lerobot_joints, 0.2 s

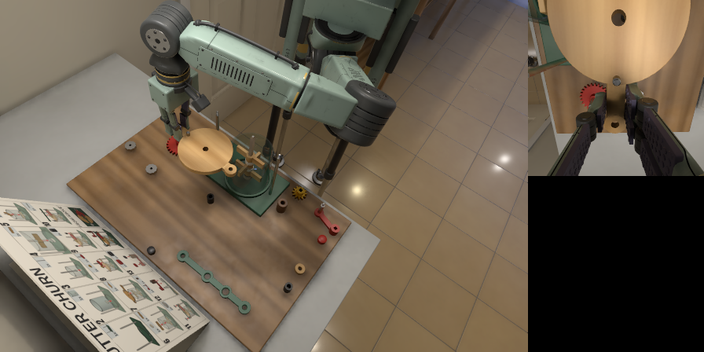R joints -24 112 72 106 -116 -99 20, 591 -251 194, 1 -1 -100, 95 -30 2, 20. Torso joints 619. Base. Camera 1025 50 807, -54 -11 -84, -36 93 11
{"j1.pos": -23.9, "j2.pos": 112.4, "j3.pos": 72.5, "j4.pos": 105.5, "j5.pos": -115.9, "j6.pos": -98.8, "j7.pos": 20.1, "grip.pos": 17, "t1.pos": 619.2, "forward.pos": 0.0, "left.pos": 0.0, "turn_left.pos": 0.0}

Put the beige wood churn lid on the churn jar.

{"j1.pos": -29.8, "j2.pos": 113.9, "j3.pos": 66.6, "j4.pos": 109.5, "j5.pos": -120.6, "j6.pos": -101.7, "j7.pos": 19.4, "grip.pos": 9, "t1.pos": 619.1, "forward.pos": 0.0, "left.pos": 0.0, "turn_left.pos": 0.0}
